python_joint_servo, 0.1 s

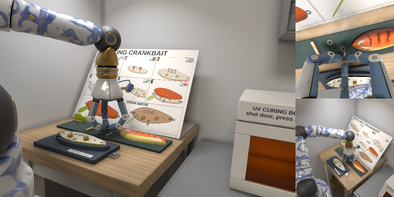R joints -32 61 -91 115 63 79 95, 413 -185 25, -1 0 -100, -100 -8 1, 15, tips 0 -16 133, 13 8 133, -14 8 133. Torso joints 448. Camera -202 -135 229, 95 -26 -18, -26 -97 4
arm.servo_j([-0.559, 1.069, -1.589, 2.005, 1.097, 1.383, 1.656])
arm.gripper.move(0.015)
arm.move_thumb(0.000, -0.016, 0.133)
arm.move_index(0.013, 0.008, 0.133)
arm.move_middle(-0.014, 0.008, 0.133)
torso.move(0.448)

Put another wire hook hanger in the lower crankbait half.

arm.servo_j([-0.554, 1.101, -1.565, 2.017, 1.135, 1.369, 1.644])
arm.move_middle(-0.014, 0.008, 0.132)
torso.move(0.449)
